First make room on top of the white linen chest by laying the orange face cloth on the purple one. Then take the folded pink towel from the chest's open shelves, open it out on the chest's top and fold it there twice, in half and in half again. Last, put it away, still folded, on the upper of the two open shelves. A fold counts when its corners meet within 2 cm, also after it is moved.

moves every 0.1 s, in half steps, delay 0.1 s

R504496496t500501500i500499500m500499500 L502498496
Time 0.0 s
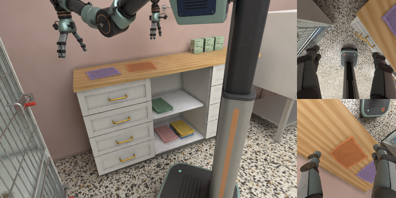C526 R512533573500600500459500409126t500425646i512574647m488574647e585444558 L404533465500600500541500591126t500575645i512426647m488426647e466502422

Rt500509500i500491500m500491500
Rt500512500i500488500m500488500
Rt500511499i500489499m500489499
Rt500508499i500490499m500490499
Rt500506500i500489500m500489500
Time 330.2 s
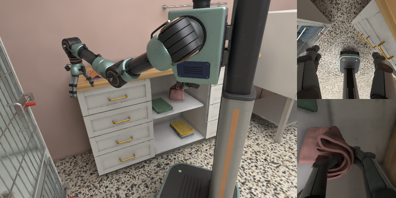C526 R562647617464532588487405529002t500487646i512506647m488507647e614568523 L404584465500600500541500591126t500575645i512426647m488426647e465552422

R517540456490500494500
R517540456490502494500
R517540454488502494500
R517538454490502494500
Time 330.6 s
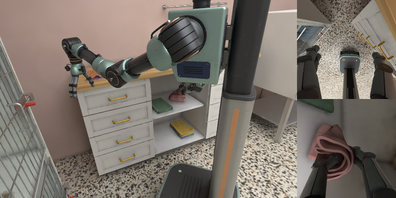C526 R565657608466540585483408536002t500487646i512506647m488506647e615571518 L404584465500600500541500591126t500575645i512426647m488426647e465552422

R517536454490502494500
R517538454490502494500
R515538458492500494500
R517538456492502494500
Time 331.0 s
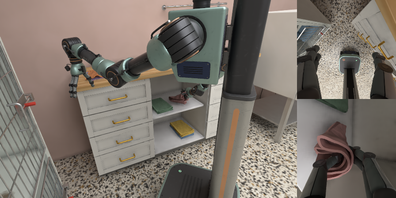C526 R569665598469547583480412543002t500487646i512506647m488506647e615574513 L404584465500600500541500591126t500575645i512426647m488426647e465552422

R517536458492502494500
R515536458492502494500
R513530464492500496500
R511520474494500496500
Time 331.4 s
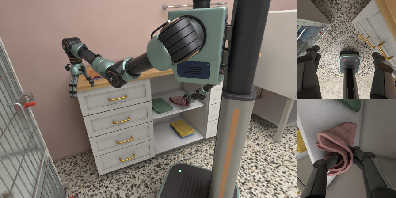C526 R572675589472553580476416548002t500487646i512506647m488506647e615576508 L404584465500600500541500591126t500575645i512426647m488426647e465552422

R506510484
R502502494
hold
hold
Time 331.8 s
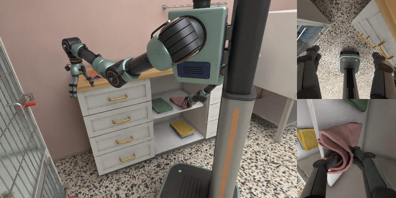C526 R573676587473555579475416549002t500487646i512506647m488506647e615577507 L404584465500600500541500591126t500575645i512426647m488426647e465552422

hold
hold
R500496500
R500496502
hold
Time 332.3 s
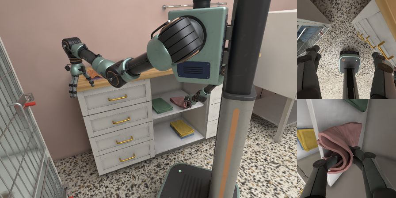C526 R573676588473555579475416549002t500487646i512506647m488506647e615577507 L404584465500600500541500591126t500575645i512426647m488426647e465552422

hold
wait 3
R502500492
R504502484500502498500
R509508476
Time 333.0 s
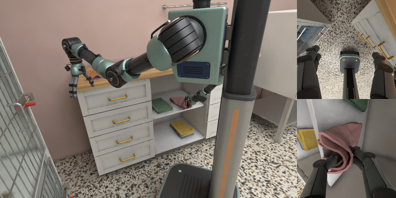C526 R573677586473555579475417549002t500487646i512506647m488506647e615577506 L404584465500600500541500591126t500575645i512426647m488426647e465552422

R511514474498502498500
R511520476496500498500
R506524484496500498500
R502522490
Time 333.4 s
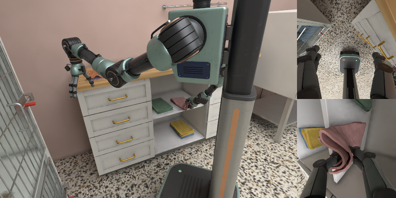C526 R575681582475556579474418551002t500487646i512506647m488506647e613579503 L404584465500600500541500591126t500575645i512426647m488426647e465552422

R500518494498500498500
R502510498
hold
hold
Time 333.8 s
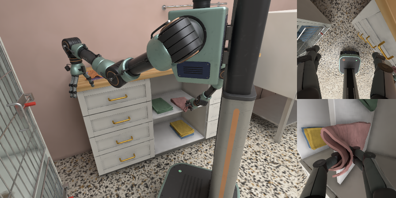C526 R575684581475557578473418551002t500487646i512506647m488506647e611581503 L404584465500600500541500591126t500575645i512426647m488426647e465552422

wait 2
Rt500524486i500483490m500484491
Rt500504496i500504498m500504498
Rt500486499i500521500m500521500
Rt500481500i500524500m500524500
Rt500480500i500523499m500523500
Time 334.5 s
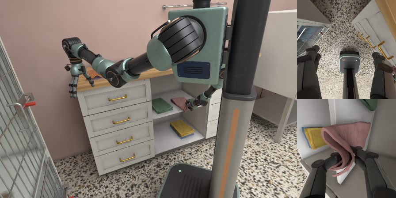C526 R575684581475557578473419551020t500480645i512517647m488518646e611581503 L404584465500600500541500591126t500575645i512426647m488426647e465552422

Rt500491500i500511500m500510500
Rt500498500i500503500m500502500
hold
Rt500502500i500498500
hold
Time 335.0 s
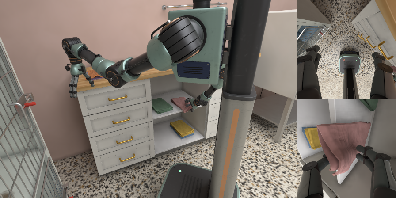C526 R575684581475557578473419552045t500468645i512531646m488531646e611581503 L404584465500600500541500591126t500575645i512426647m488426647e465552422

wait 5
R500498498
R500506496
R500516494
R502522482496500500500
R509520470492500498500
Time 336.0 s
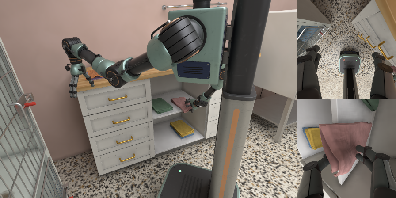C526 R575686581475558578473419552045t500468645i512531646m488531646e609583502 L404584465500600500541500591126t500575645i512426647m488426647e465552422

R517508460488500496500
R519494454484502494500
R515478464482502494500
R508464480482500494500
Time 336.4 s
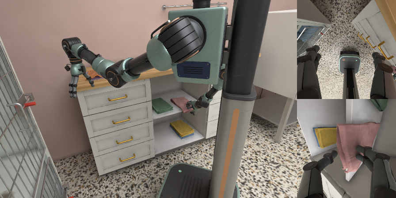C526 R579688572478566572471425560045t500469645i512531646m488531646e616578500 L404584465500600500541500591126t500575645i512426647m488426647e465552422

R504456490482500494500
R500446502482502494500
R494432516482502496500
R487436534480502496500
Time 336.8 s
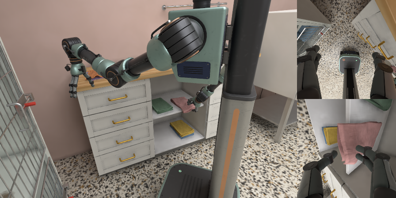C526 R579675572482577561468437570045t500469645i512531646m488531646e626565510 L404584465500600500541500591126t500575645i512426647m488426647e465552422

R483448550480502496500
R477464561482504496500
R475478565486504496500
R479488558490502498500
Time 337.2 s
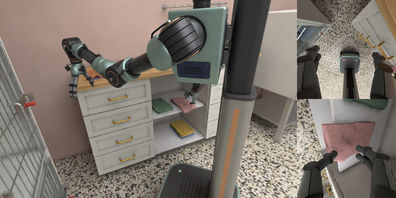C526 R574668584486585551467448579045t500469645i512531646m488531646e622555527 L404584465500600500541500591126t500575645i512426647m488426647e465552422

R487494538
R494496520498502500500
hold
hold
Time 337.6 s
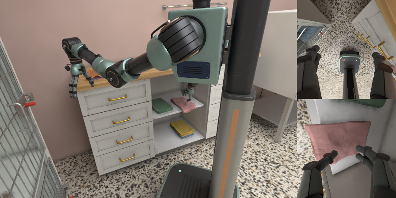C526 R572667590487587548468450580045t500469645i512531646m488531646e619555530 L404584465500600500541500591126t500575645i512426647m488426647e465552422

hold
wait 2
R502498496
hold
hold
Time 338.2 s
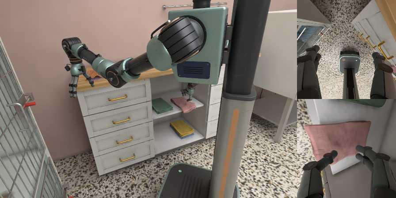C526 R572667590487587548468450580045t500469645i512531646m488531646e619555530 L404584465500600500541500591126t500575645i512426647m488426647e465552422

hold
R500496500502496498500t500495500i500505500m500505500
R500496500504492494500
R498498502506484490500
R498498502508478484500
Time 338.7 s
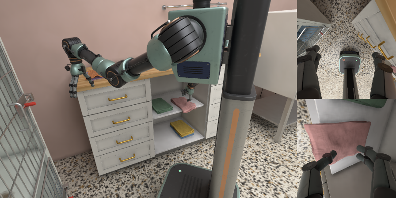C526 R572667590487586549463450578053t500465645i512534646m488535646e619556529 L404584465500600500541500591126t500575645i512426647m488426647e465552422

R498498504510474480500
R496498506510472480500
R496500506510472480500
R498500506510472478500
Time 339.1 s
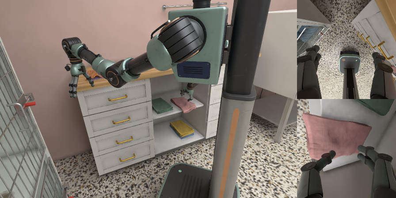C526 R571668591489584553442451565054t500464645i512535646m488535646e619559528 L404584465500600500541500591126t500575645i512426647m488426647e465552422

R496500506510472478500
R496500506510472478500
R496502506511474476500
R496502508511474476500
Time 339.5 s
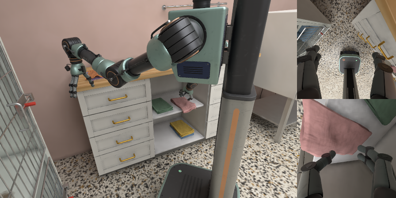C526 R570668593492581558420460545054t500464645i512535646m488535646e617563525 L404584465500600500541500591126t500575645i512426647m488426647e465552422

R496504508509472476500
R496506508509472476500
R494508508509474476500
R494510510509474476500
